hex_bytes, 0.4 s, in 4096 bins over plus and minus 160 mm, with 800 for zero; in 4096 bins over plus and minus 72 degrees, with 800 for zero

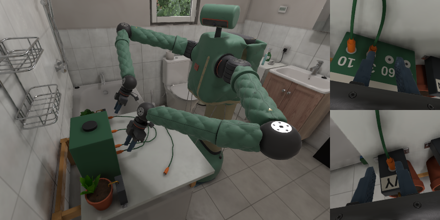R -299 614 849, -47 87 -16, 32 0 -95, 34. L -164 614 543, -45 86 -25, 49 0 -87, 34. Base. Camera 1511, 2 58 81, 100 -3 0

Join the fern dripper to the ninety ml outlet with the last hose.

B636C96058CA7F995DAFDAC3B4066472480D695B08800800800
